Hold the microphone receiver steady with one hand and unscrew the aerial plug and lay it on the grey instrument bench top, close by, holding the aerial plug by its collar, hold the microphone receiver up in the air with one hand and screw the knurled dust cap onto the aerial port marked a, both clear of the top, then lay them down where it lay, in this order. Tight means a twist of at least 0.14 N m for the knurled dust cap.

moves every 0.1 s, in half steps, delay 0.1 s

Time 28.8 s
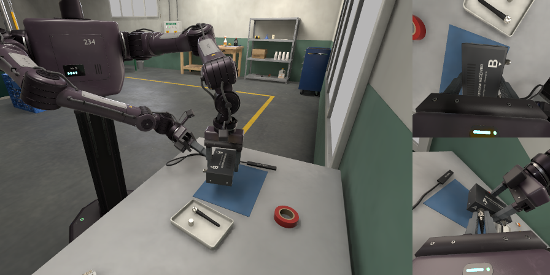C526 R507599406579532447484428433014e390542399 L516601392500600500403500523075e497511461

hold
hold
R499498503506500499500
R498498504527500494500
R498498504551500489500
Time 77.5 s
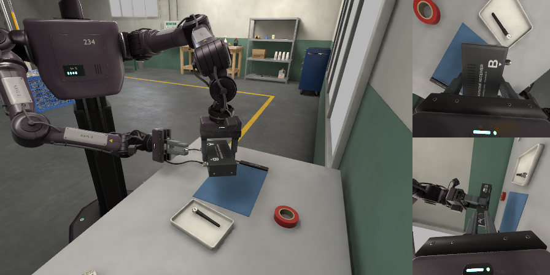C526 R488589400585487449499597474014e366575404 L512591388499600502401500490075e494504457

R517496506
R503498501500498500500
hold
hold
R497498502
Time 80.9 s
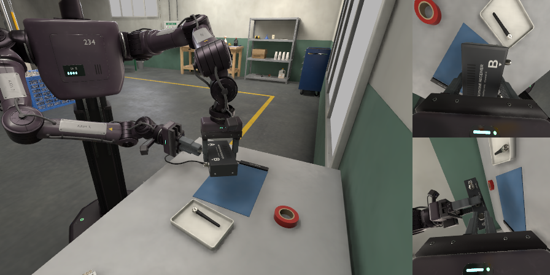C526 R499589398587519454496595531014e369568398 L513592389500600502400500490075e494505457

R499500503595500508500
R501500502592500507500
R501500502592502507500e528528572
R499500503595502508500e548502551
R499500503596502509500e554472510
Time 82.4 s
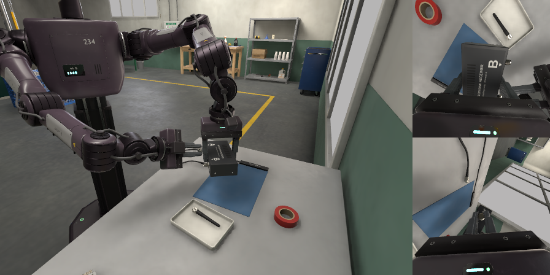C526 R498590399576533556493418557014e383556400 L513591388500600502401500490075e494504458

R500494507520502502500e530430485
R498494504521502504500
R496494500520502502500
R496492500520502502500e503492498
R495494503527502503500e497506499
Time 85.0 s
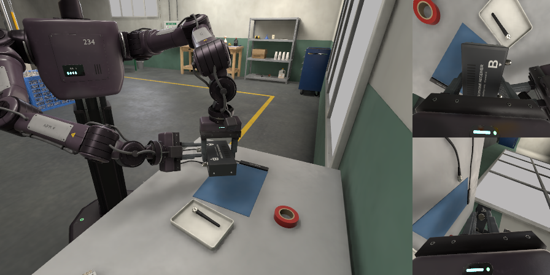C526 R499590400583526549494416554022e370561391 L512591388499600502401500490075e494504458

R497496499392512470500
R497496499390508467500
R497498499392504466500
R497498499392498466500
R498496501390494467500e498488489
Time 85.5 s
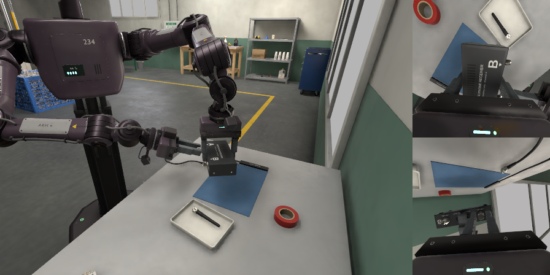C526 R499589399595529509489505599022e356566389 L512591388499600502401500490075e494504458

R498494501390490467500
R497496499390486469500
R497496502390482474500
R497494502390480478500e530460485
R497496502389484484500
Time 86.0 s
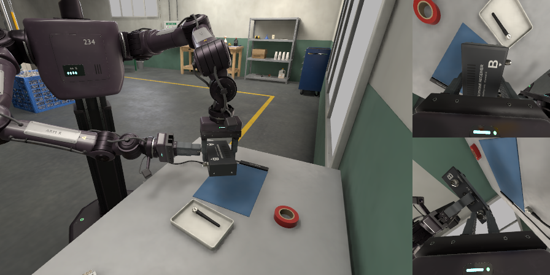C526 R499589399600504504495591542022e358562386 L513591389499600502401500490075e494504458

R497496499388490486500
R497498502389496488500
R497498502389500488500e535456493
R498498501387500489500
R498496501386500487500
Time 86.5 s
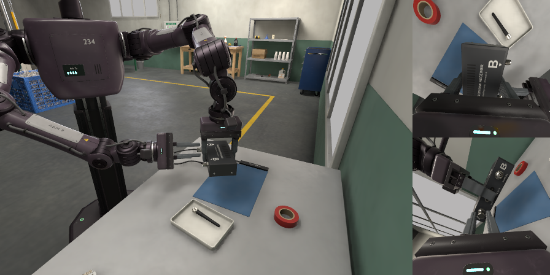C526 R499589399599501511506580440022e366549381 L513591388499600502401500490075e494504458

R497498502389498488500e525474504
R497498502389498488500e514490504
R497496499388500486500e505500504
R496498500391500487478e505502504
R497498502426500492500
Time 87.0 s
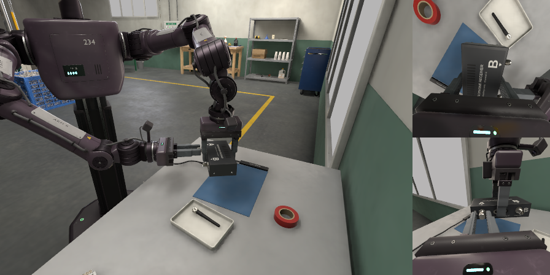C526 R499589399599501511511483402022e371542381 L513591388499600502401500490075e494504458

R498498501473500497500
R498498501496500500500
R497498502
hold
R495498503504500500500
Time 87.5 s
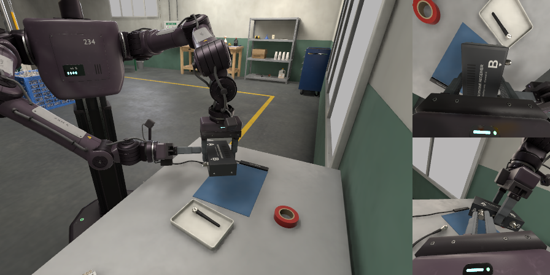C526 R499589399599501510510452413014e371541381 L513591389499600502401499490075e494504458

R496498505539500503500
R498498504584500509500
R495498503608500511500
R495498503613500511500
R496498505613500511500
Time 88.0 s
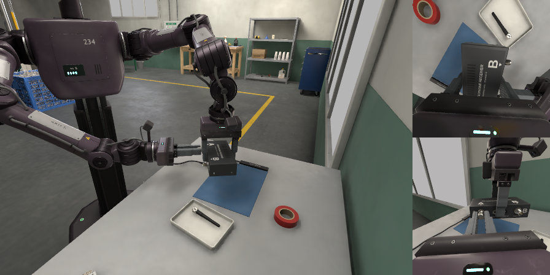C526 R499589399599501510510503401014e367547381 L513591389499600502401499490075e494504458

R498498504613500511500
R498498504613500511500
R497498502611500512500e483540519
R495496503611500512500
R495496503611500512500
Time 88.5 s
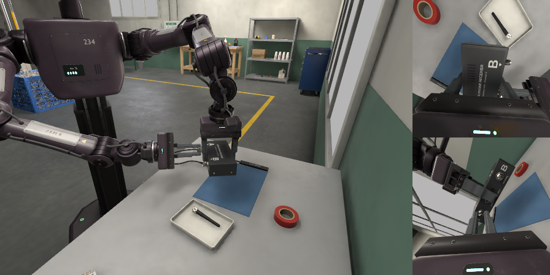C526 R499589399599500511504590457014e359560385 L513591389499600502400500490075e494504458

R498498504613500511500
R498498504613500511500
R498498504611500512500e495536531
R497498502611500512500
R497498502611500512500
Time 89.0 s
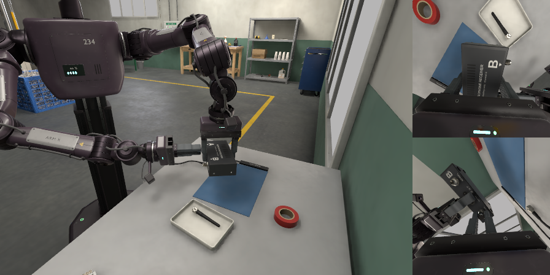C526 R499589399599500511494580559014e355571393 L512591389499600502400499490075e494504458

R497498502611500512500
R498498504611500512500
R498498504613500511500e508524542
R498498504611500512500
R497498502611500512500
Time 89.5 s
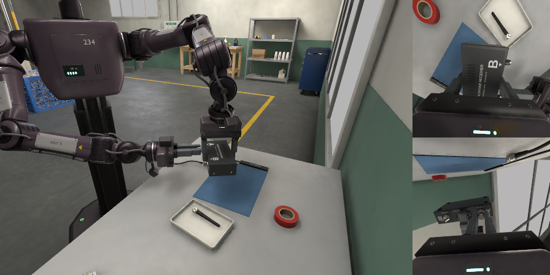C526 R499589399600500510490484598014e354581405 L512591389499600502401499490075e494504458

R497498502613500511500
R498498504613500511500
R498498504611500512500
R498498504610500510500e520504530
R498498504610500510500e511498507
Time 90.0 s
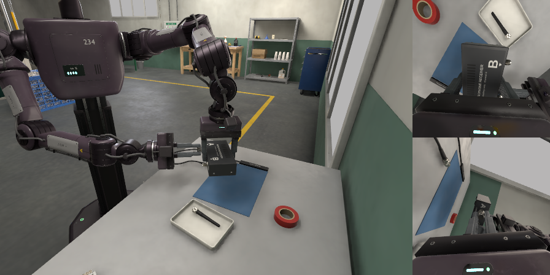C526 R499589399600501510498405532014e358586419 L512591389499600502400499490075e494504457

R497498502611500512500e508496498
R497498502613500511500e506496494
R498498504610500510500e506496494
R498498504571500507500
R498496504527498503500e505496493
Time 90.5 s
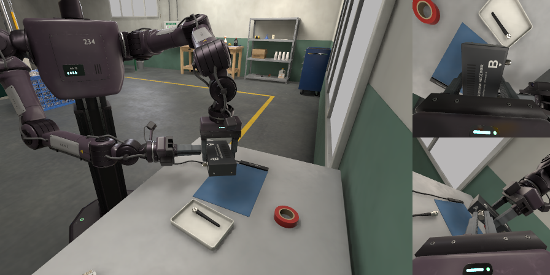C526 R499589399600501510507427432014e359586420 L512591389499600502400500490075e494504457

hold
hold
R497498502497500499510
R498498504497500499508
hold
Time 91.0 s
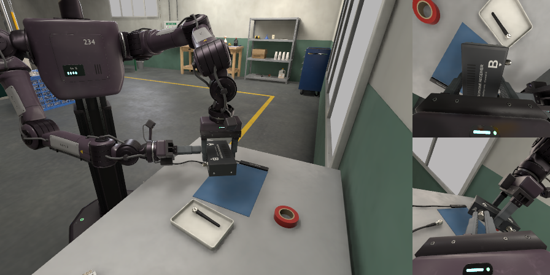C526 R499589399599501510508437423014e359586420 L512591389499600502401500490075e494504457

hold
hold
hold
R497496499496500500500
R497496499459500496500
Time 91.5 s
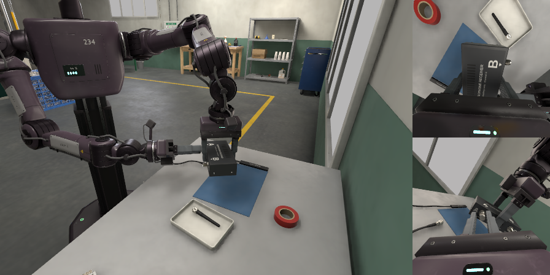C526 R499589399599501510509436424022e359586420 L513591388499600502401500490075e494504457

R497498499413500490500
R496498500393500488500
R496496500389500488500e488478444
R497496502387500489500
R497498502387500489500
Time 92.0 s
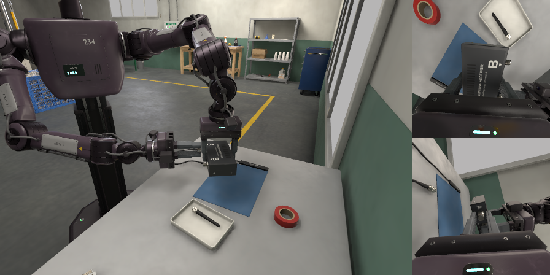C526 R499589399600501510501400500022e356583411 L512591388499600502401500490075e494504457

R497500502389500488500
R496498500389498488500e502468452
R497496499387498489500
R497496499386500487500
R497498502388500486500e510464462
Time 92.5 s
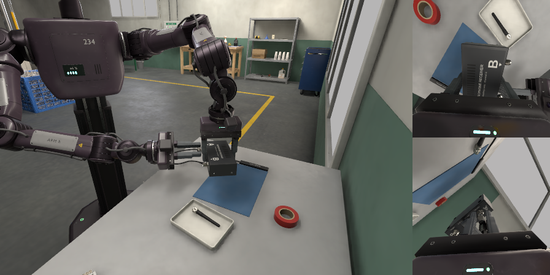C526 R499589399599500510491454588022e354576398 L513591388499600502401500490075e494504458

R497498502389500488500
R497498502389500488500
R497498502389500488500e519458473
R497498502389500488500
R498498501389500488500
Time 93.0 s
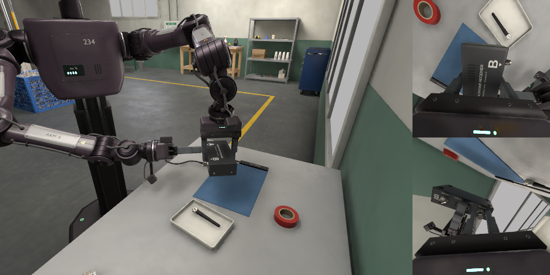C526 R499589399599500510491557582022e357565388 L513591388499600502401500490075e494504458

R497498502389500488500e527458479
R497496502386500487500
R498496504386500487500
R498498504389500488500
R498498501389500488500e535456496
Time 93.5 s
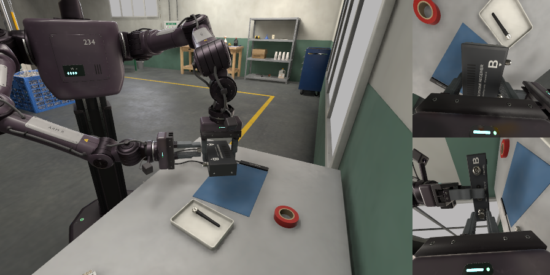C526 R499589399599500511501599487022e363553382 L513591388499600502401500490075e494504458

R498498501389498488500
R497498499389498488500
R496498500389500488500e525474504
R497496502388500486500e509492504
R497498502386500487500e502504503
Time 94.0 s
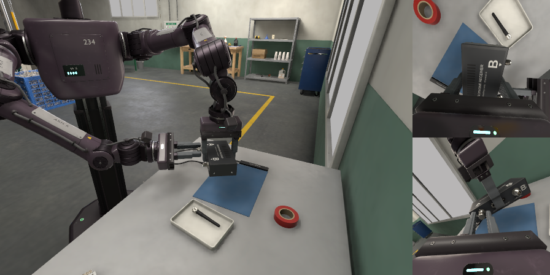C526 R499589399599501511510535407022e371542381 L513591388499600502401500490075e494504458

R497498502387500489500e501504502
R497498502392500489478e504502502
R497498499428500491500
R498496501472498495500
R497496502
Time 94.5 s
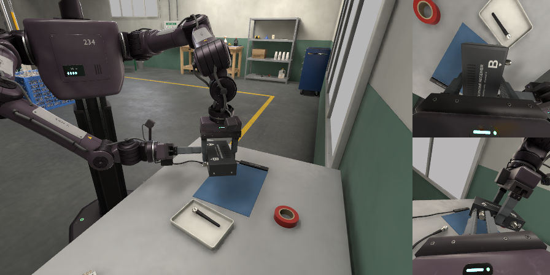C526 R499589399599501510509451414014e371542382 L513591389499600502401500490075e494504458

R496498505503500501500
R496498505540500505500
R496498505586500508500
R496498505608500511500
R496498505614500513500
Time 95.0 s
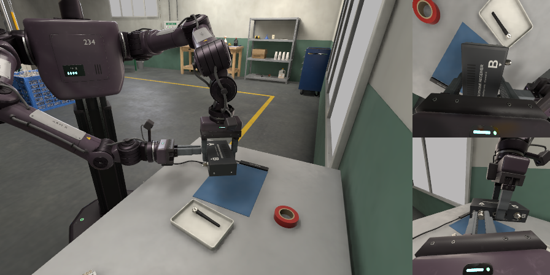C526 R499589399599501510510490401014e369545381 L513591389499600502401499490075e494504458

R496498505614500513500
R498498504613500511500
R498498504614500510500
R496498505614500510500
R496498505613500511500e485540522
